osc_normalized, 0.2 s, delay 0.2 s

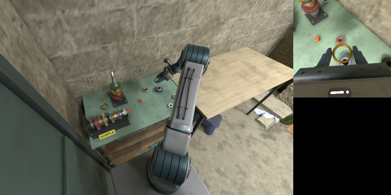R 616 -265 130, 40 59 -71, 83 -56 0, 56. Camera -6 117 747, 60 -28 -75, -42 -91 0

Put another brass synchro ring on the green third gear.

[0.027, 0.248, 0.171, -0.001, -0.005, 0.034, 0.16]
